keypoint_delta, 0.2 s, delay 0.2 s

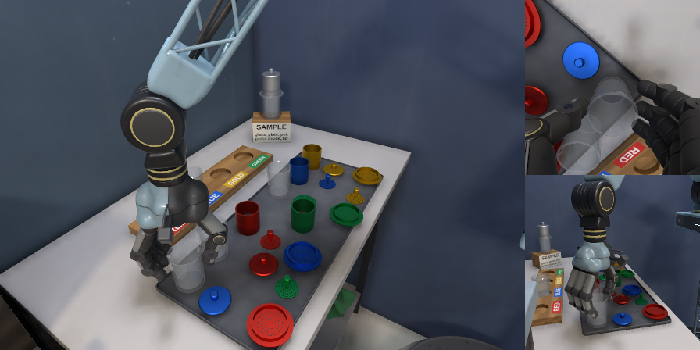R -153 455 422, -1 100 0, -100 -1 -6, 60, tips 0 -42 176, 30 40 178, 0 41 178, -30 40 178. Camera 530, -1 55 83, 100 2 0

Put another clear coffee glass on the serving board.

R500490500481500499519500501t500510498i500495499m500495499r500495499
